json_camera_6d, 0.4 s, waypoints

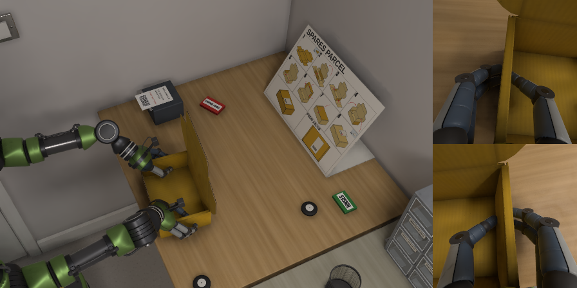R -80 234 1523, 62 30 72, 33 74 -59, 19, tips 0 -19 144, 12 17 145, -12 16 145. L -155 72 1658, 66 25 71, 35 73 -59, 4, tips 0 10 143, 12 -11 145, -12 -11 145. Base. Camera 2121, 0 -63 -78
{"right": {"position": [-0.080, 0.234, 1.523], "rotation": [0.710, -0.602, -0.364, 0.326, 0.741, -0.587], "gripper": 0.019, "thumb": [0.000, -0.019, 0.144], "index": [0.012, 0.017, 0.145], "middle": [-0.012, 0.016, 0.145]}, "left": {"position": [-0.155, 0.072, 1.658], "rotation": [0.661, -0.638, -0.394, 0.351, 0.728, -0.589], "gripper": 0.004, "thumb": [0.000, 0.010, 0.143], "index": [0.012, -0.011, 0.145], "middle": [-0.012, -0.011, 0.145]}, "base": [0.000, 0.000, 0.000]}

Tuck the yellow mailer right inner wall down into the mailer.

{"right": {"position": [-0.078, 0.238, 1.522], "rotation": [0.711, -0.602, -0.362, 0.324, 0.739, -0.591], "gripper": 0.000, "thumb": [0.000, 0.005, 0.134], "index": [0.012, -0.003, 0.138], "middle": [-0.012, -0.002, 0.138]}, "left": {"position": [-0.156, 0.075, 1.662], "rotation": [0.658, -0.639, -0.398, 0.350, 0.728, -0.590], "gripper": 0.000, "thumb": [0.000, 0.001, 0.139], "index": [0.012, -0.004, 0.142], "middle": [-0.012, -0.003, 0.142]}, "base": [0.000, 0.000, 0.000]}
